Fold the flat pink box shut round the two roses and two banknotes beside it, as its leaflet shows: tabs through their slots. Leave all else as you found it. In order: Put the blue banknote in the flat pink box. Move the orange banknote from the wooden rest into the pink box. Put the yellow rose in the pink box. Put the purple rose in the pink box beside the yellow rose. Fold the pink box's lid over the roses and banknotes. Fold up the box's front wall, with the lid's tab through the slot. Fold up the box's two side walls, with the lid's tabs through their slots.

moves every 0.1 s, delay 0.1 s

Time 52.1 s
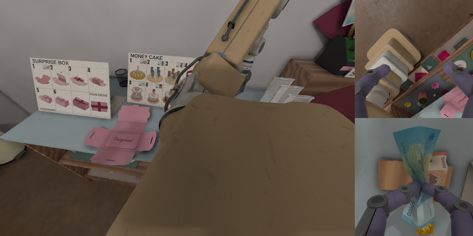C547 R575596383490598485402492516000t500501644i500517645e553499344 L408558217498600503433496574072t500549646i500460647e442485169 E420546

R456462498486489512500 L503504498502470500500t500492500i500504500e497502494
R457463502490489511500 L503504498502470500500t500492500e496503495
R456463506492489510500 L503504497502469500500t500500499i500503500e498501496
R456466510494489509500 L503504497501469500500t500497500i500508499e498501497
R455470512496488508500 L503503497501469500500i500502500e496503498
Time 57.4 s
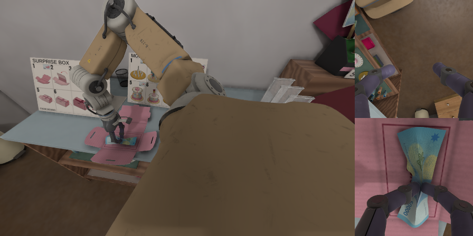C547 R435624333500600500491500400000t500501644i500517645e470514351 L412567215491600502450497413053t500535646i500466646e439488163 E420546

Rt500479502i500504502
R501498499t500480502i500506502
hold
Rt500496500
R501497499
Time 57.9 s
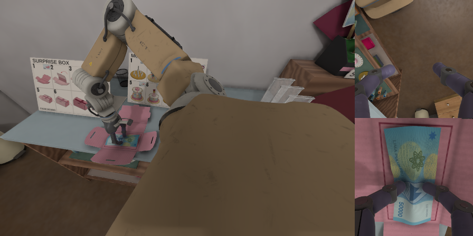C547 R435625333500600500491500400025t500479646i500520647e470515351 L412567215491600502450497413053t500535646i500466646e439488163 E420546

hold
R501497499
R501496499
R501492499
R501486499
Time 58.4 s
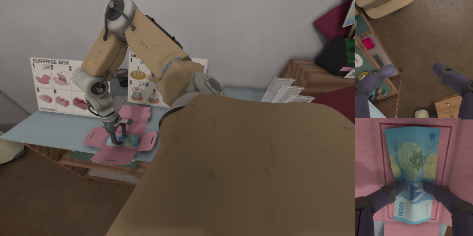C547 R435624333500600500491500400026t500478646i500521647e470515351 L412567215491600501450497413053t500535646i500466646e439488163 E420546

R502474500
R505465502500501499500t500494500i500506500
R515464511498505496500t500483500i500518500
R526469521496510492500t500472500i500528500
R538474533494515490500t500470500i500531500
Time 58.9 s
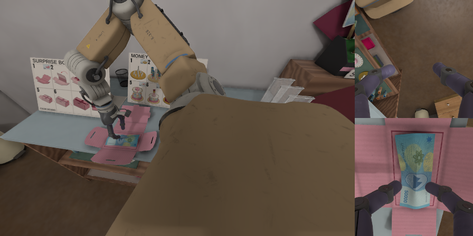C547 R438612335502600499488499401039t500471646i500527647e478507353 L412567215491600502450497413053t500535646i500466646e439488163 E420546

R547478541494519488500i500522499
R551481544494522488500
R550483543495524488500
R549485540496523490500e528500507
R549485539497523491500e524492500
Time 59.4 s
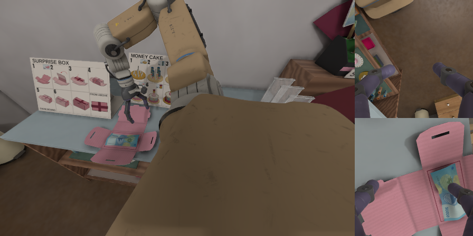C547 R460601355517597484454493411099t500442646i500557647e498507362 L412567215491600502450497413053t500535646i500466646e439488162 E420546

R547486535498521493500e521490497
R547486533500519494500e517489496
R545488529500517495500e516491496
R546489527500517496500e514491495
R548489525500515497500e514492495
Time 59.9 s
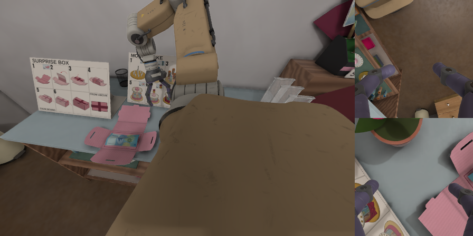C547 R484594373519594472425495434100t500442646i500558646e512503361 L412567215491600502450497413053t500535646i500466646e439488162 E420546

R550488523501514498500e515492495
R550490519501511499500e517495496
R551492516501509499500
R551494513501507500500
R551495510501504501500
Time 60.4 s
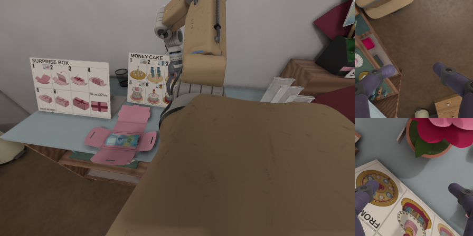C547 R509590384513594468411496454100t500442646i500558646e522500359 L412567215491600502450497413053t500535646i500466646e439488162 E420546

R552497506501500502500
R553499503501497503500
R554502500501493505500
R553505499502490506500
R550508497503486506500
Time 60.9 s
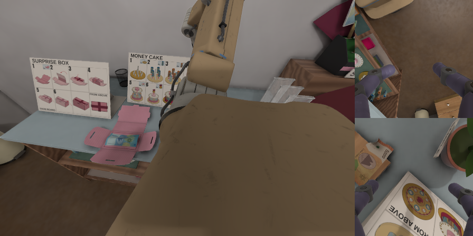C547 R535590388507595468412491453100t500442646i500558646e534499356 L412567215491600502450497413053t500535646i500466646e439488162 E420546

R549510495504483506500
R545512494505480507500
R542513494507477507500
R539513495509475506500
R537512497511474506500
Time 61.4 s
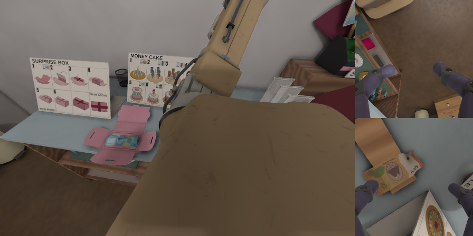C547 R559596386503597477433485427100t500442646i500558646e546500350 L412567215491600502450497413053t500535646i500466646e438488162 E420546

R534512499512474505500
R531513499513475504500
R524518499511480502500
R515522499506488501500
R508524500503494501500
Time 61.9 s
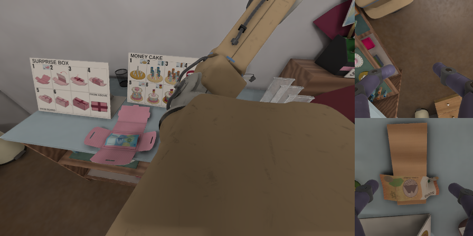C547 R576605387500600497472498404100t500442646i500558646e558502342 L411567215491600502450497413053t500535646i500466646e438488163 E420546

R503521500
R500512499
hold
hold
hold
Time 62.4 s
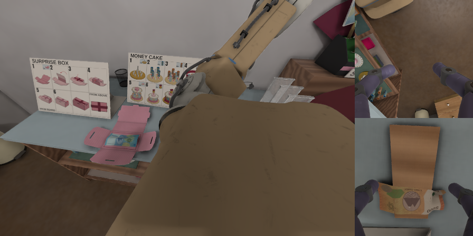C547 R577614387499600500477500403100t500442646i500558646e562507343 L411567215491600501450497413053t500535646i500466646e438488162 E420546

R501507499t500501500i500499500
R501516499
R501521500
R501521500500500499500
R501517499
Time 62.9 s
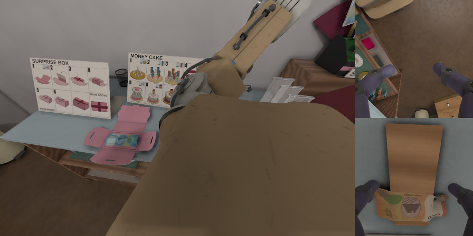C547 R577619387499600500477500403098t500442646i500557646e563511345 L411567215491600502450497413053t500535646i500466646e438488163 E420546

R500513498
R501506498
hold
hold
Rt500505500i500493500
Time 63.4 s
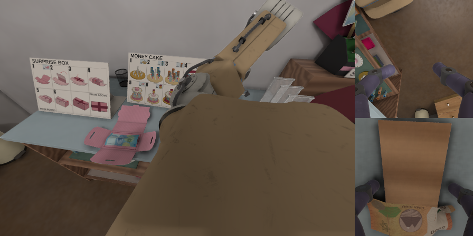C547 R578626387500600500477500403098t500442646i500557646e563515346 L411567215491600502450497413053t500535646i500466646e438488163 E420546

Rt500511500i500487500
Ri500487500
Rt500508500i500488500
Ri500495500
Rt500495500i500499500
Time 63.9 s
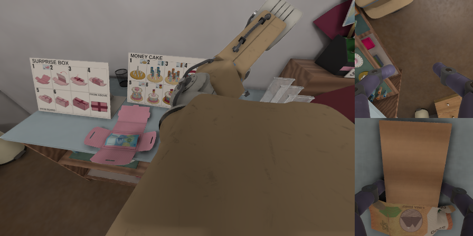C547 R578626387500600500477500403074t500453646i500544646e563515346 L411567215491600502450497413053t500535646i500466646e438488163 E420546

Rt500505500i500482498
Rt500519498i500465492
Rt500531495i500455485
Ri500458486
Rt500535493i500455484
Rt500532494i500457486
Rt500530495i500459487
Rt500528496i500460488
Ri500461488
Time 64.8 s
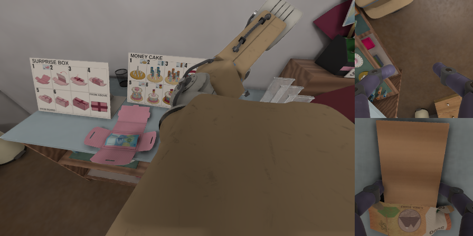C547 R578626387500600500477500403070t500453646i500539646e563515346 L411567215491600502450497413053t500535646i500466646e438488163 E420546

Rt500527496i500461489
Ri500462489
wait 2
R500493499
R500487499
R501480499
R501476499
R501475499
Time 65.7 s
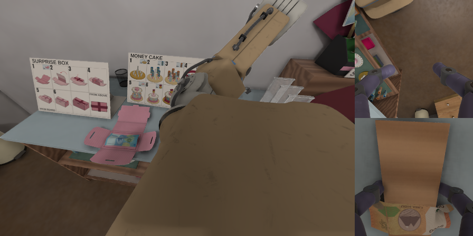C547 R578620387501600500477500403070t500453646i500539646e562512345 L411567215491600501450497413053t500535646i500466646e438488162 E420546

R501477499
R500486499
hold
R500498499
hold
R501497498
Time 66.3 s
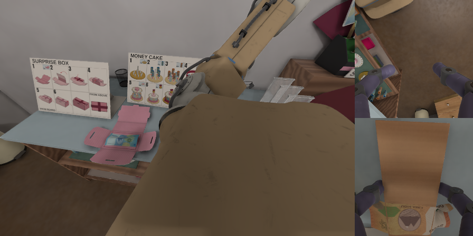C547 R578613387500600500477500403070t500453646i500539646e561507343 L411567215491600501450497413053t500535646i500466646e438488163 E420546

R500489496
R500479494
R500471492499499501500
R498467492498498503500
R496465492494496505500
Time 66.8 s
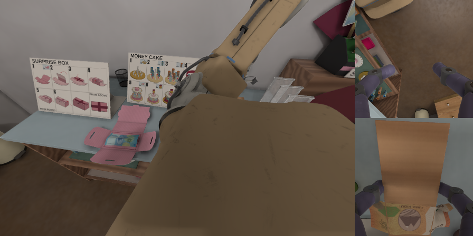C547 R577604385500600499478499403070t500453646i500539646e560501340 L411567215491600501450497413053t500535646i500466646e438488163 E420546

R495463492490494508500
R493463494488493509500
R490463495488493509500
R485463498489494509500
R480463500491495508500
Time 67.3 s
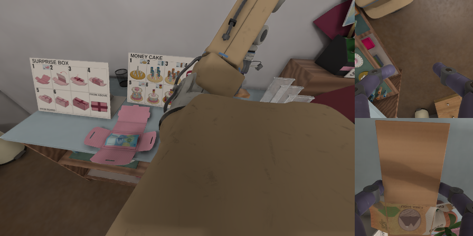C547 R572585381487597480490479403070t500453646i500539646e551496342 L411567215491600501450497413053t500535646i500466646e438488163 E420546

R476466503492496508500
R472468505493496508500
R469472508493497507500
R466474508494498507500
R463477509495498507500
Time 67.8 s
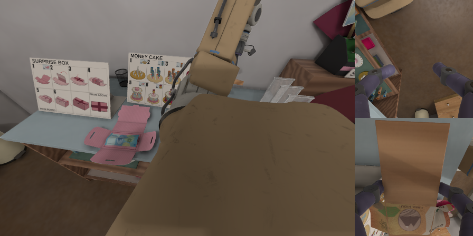C547 R558569384478591466500465406070t500453646i500539646e541494348 L411567215491600502450497413053t500535646i500466646e438488162 E420546

R462480508495499506500
R460483508495500506500
R458485507496501505500
R457487506496501505500
R457488504496501505500
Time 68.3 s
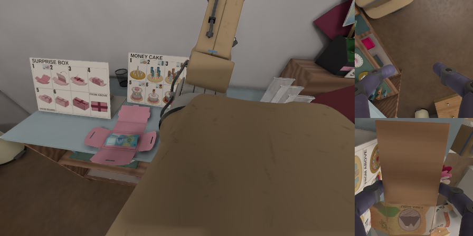C547 R536560389470586458505458410070t500453646i500539646e533494351 L412567215491600501450497413053t500535646i500466646e438488162 E420546

R456490502495501504500
R456491500495502503500 L502499500501500499500t500495500i500505500
R454493498495502502500e484502506 L503501507505499498500
R455494496495502501500e484502505 L504502515509498496500t500495500
R455495493495502500500e485501504 L504504523513498495500t500499500
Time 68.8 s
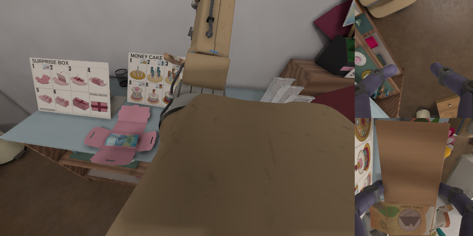C547 R512556389466580451505450414070t500453646i500539646e526494354 L412567217493600506451502413045t500531646i500469646e438489162 E420546

R455496490495502500500e485501503 L505504529516498494500t500495499i500507499
R456497487496502499500 L507504530517497493500t500498500i500502500
R456499484495502497500 L507504531518497493500t500495499i500507499
R458501481496501496500 L507505531518497493500t500501501i500499501e485523490
R460503479496501495500 L507505531518497493500e485524491
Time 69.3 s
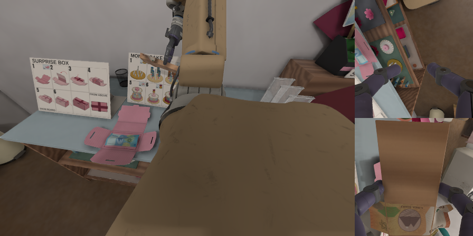C547 R488556383468577445500442419070t500453646i500539646e518494354 L415570234504594533457531415035t500526645i500475646e431498157 E420546

R462504476497500494500 L507505531518497493500e484527492
R463505473497500493500 L507505531519497493500t500501500e484530494
R465508470498500493500 L507506531519497493500i500499500e485532495
R467510468499500493500 L507506531519497493500
R470512466501500492500 L507506531518497493500
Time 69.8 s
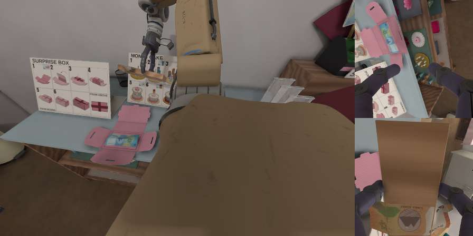C547 R469560370477577441493438422070t500453646i500539646e513494355 L419573252512578561467561428039t500528646i500473647e423511153 E420546

R473514464502499492500 L507506532518497493500
R476515463503499493500 L507506532518497493500
R478517463503499493500 L507506532518497493500
R481518462504499494500 L507506532518497494500
R483520460505499495500 L507507532519497494500e496541512
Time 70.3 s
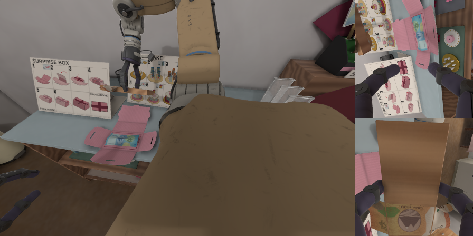C547 R455569352491582444486443419070t500453646i500539646e512501360 L422576270517554583480584449040t500528646i500472647e418530155 E420546

R485520459506499497500 L508507532519497493500
R487520459507499499500 L508506532518497493500
R489520459507500501500 L508507532518497493500
R490519460506500502500 L508507531518497494500
R493515467505500502500 L507505527515497495500
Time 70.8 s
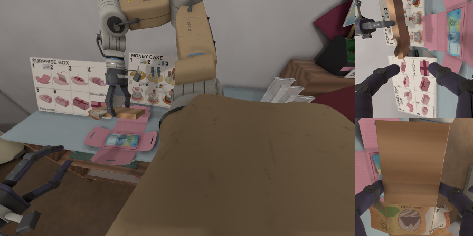C547 R448580331495589454485454413070t500453646i500539646e509507363 L425579287517523596494597478040t500528646i500472647e418552163 E420546

R495511476504500502500 L505503520511498496500
R498506486 L504502511507499498500
hold
hold
hold
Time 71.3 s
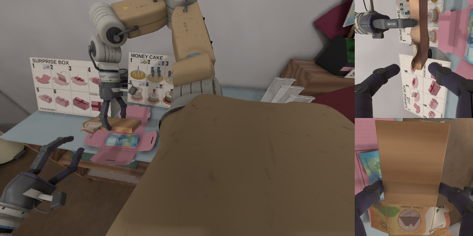C547 R446585323493591458486458410070t500453646i500539646e506507363 L426580295516509598499600492040t500528646i500472647e421565170 E420546

L502499506t500495500i500505500
L502500513t500493498i500511497
L503500517t500496500i500505500
L502500518t500491497i500512496
L502500518t500501501i500499501
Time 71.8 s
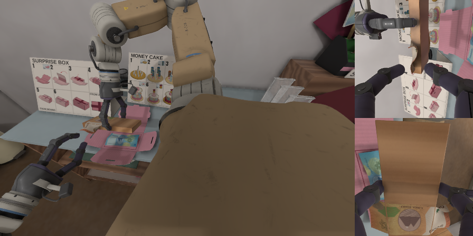C547 R446585323493591458486458411070t500453646i500539646e506508363 L427581301516509598499600491027t500523645i500479646e422565175 E420546

L502500517t500502501i500497501
L502499514500499500500e504497517
L502499511
L503499509
L503499507
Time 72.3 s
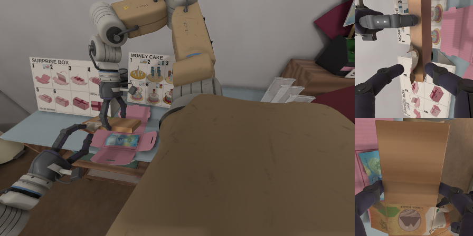C547 R446584323493591458486458411070t500453646i500539646e506507363 L427581309515509598499600491028t500523646i500478646e425565184 E420546

L502499504
hold
hold
Lt500495500i500504500
hold
Lt500495500i500505500
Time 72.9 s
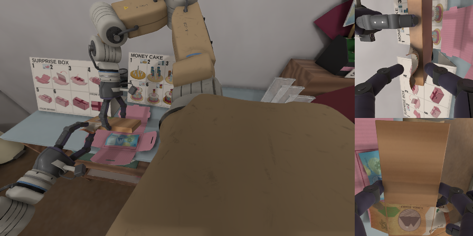C547 R446584323493591458486458411070t500453646i500539646e506507363 L428581311515509598499600491027t500522646i500479646e426565186 E420546

Lt500495500i500505500
Lt500495500i500504500
Lt500495500i500505500
Lt500495500i500505500
Lt500495500i500505500
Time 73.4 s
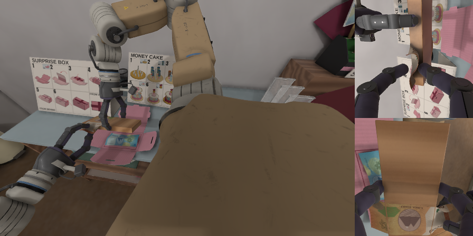C547 R446585323493591458486458411070t500453646i500539646e506507363 L428581311515509598499600491012t500514646i500485646e426565186 E420546

Lt500495500i500505500
Lt500495500i500505500
Lt500495500i500505500
Lt500494500i500506500
Lt500493499i500507499
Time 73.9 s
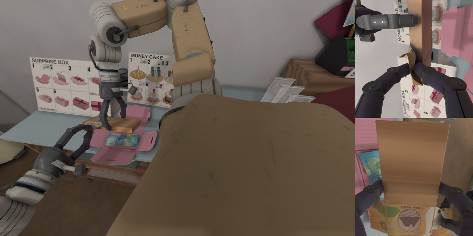C547 R446585323493591458486458411070t500453646i500539646e506507363 L428581311515509598499600491000t500507647i500490647e426565186 E420546

Lt500493497i500510496
Lt500482491i500526487
Lt500473484i500538476
Lt500470481i500541471
Lt500471481
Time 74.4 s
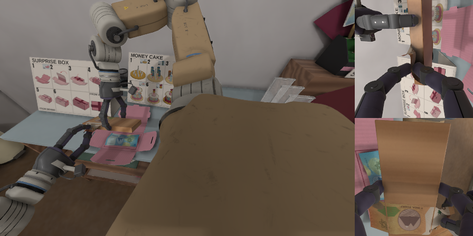C547 R446585323493591458486458411070t500453646i500539646e506507363 L428581311515509598499600491000t500506647i500491648e426565186 E420546

hold
hold
hold
Lt500474483
hold
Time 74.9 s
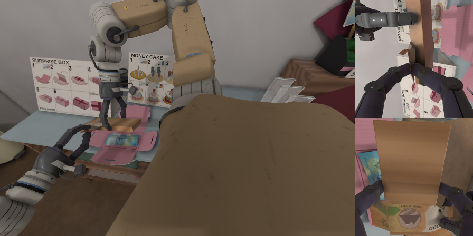C547 R446585323494591458486458411070t500453646i500539646e506508363 L427581311515508599499600492000t500503646i500492647e426565186 E420546

hold
hold
hold
hold
R501498499
hold
